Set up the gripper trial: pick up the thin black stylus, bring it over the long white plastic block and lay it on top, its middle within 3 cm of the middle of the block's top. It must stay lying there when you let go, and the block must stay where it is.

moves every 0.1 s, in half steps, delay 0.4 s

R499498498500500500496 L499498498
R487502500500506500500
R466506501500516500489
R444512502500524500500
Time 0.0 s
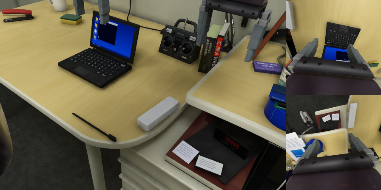C538 R543555359500600500421500561094e507452320 L463564422500600500420500561094e432457383

R430518503500530500493
R424520505500534500500
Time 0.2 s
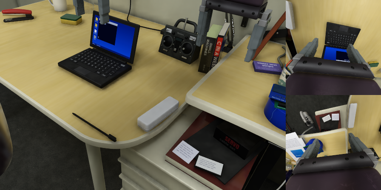C538 R541555359500600500423500564083e507452320 L463564422500600500420500561094e432458383

R421522505500536500493
R421524505500538500500
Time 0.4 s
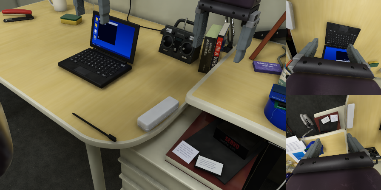C538 R535557360500600500430500571076e504451321 L463564422500600500420500561094e432458383

R422526504501536502493
R424528503501536502500
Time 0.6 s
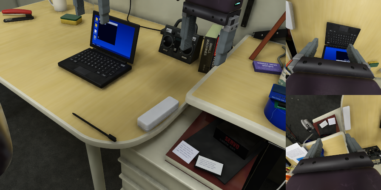C538 R528559360500600500438500578076e500450323 L463564422500600500420500561094e432458383

R425528504500536500493
R425528504500536500500
